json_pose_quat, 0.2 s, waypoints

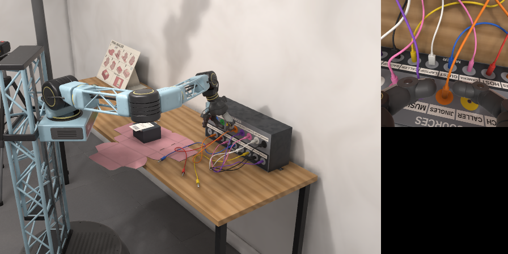R 804 109 157, 36 9 -93, -59 79 -16, 21, tips 0 -23 158, 30 125 157, 0 21 160, -30 124 157. Base. Camera 612 -1929 1112, 1 91 -42, 100 -1 0
{"arm": {"position": [0.804, 0.109, 0.157], "rotation": [0.187, -0.324, 0.927, -0.019], "gripper": 0.021, "thumb": [0.000, -0.023, 0.158], "index": [0.030, 0.125, 0.157], "middle": [0.000, 0.021, 0.160], "ring": [-0.030, 0.124, 0.157]}, "base": [0.000, 0.000, 0.000]}

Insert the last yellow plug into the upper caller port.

{"arm": {"position": [0.781, 0.083, 0.167], "rotation": [0.186, -0.260, 0.947, -0.032]}, "base": [0.000, 0.000, 0.001]}
